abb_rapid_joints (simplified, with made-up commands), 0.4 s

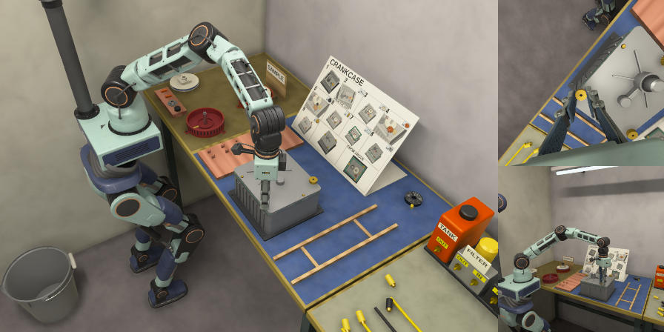R joints 38 56 -65 72 49 81 117, 222 -562 134, 0 0 -100, 58 81 0, 23. Torso joints 333. Base. Camera -249 -1235 1061, 38 61 -70, 85 -53 0
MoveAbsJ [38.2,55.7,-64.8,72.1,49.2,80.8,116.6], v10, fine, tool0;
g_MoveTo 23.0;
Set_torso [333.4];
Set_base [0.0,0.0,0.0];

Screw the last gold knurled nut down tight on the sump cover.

MoveAbsJ [37.6,56.0,-65.8,72.1,49.9,81.3,120.5], v10, fine, tool0;
g_MoveTo 14.1;
Set_base [-0.1,-0.2,0.0];
